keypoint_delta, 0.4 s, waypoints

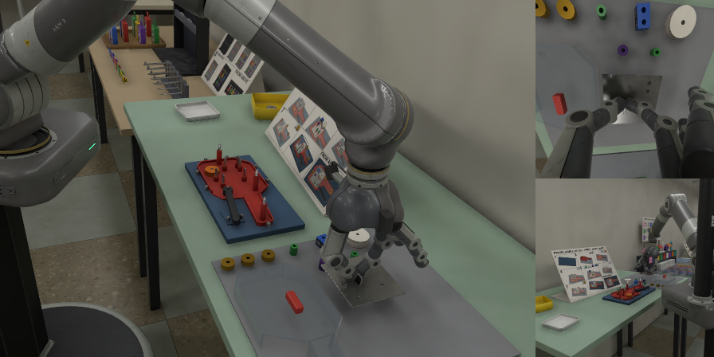R 193 512 599, 10 99 4, 92 -11 39, 0, tips 0 -11 175, 30 108 170, 0 10 177, -30 109 169. Base. Camera 1450, 5 51 86, 100 -9 0

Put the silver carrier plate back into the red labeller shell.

R473460540496500498504499501t500520489i500493505m500468481r500489506
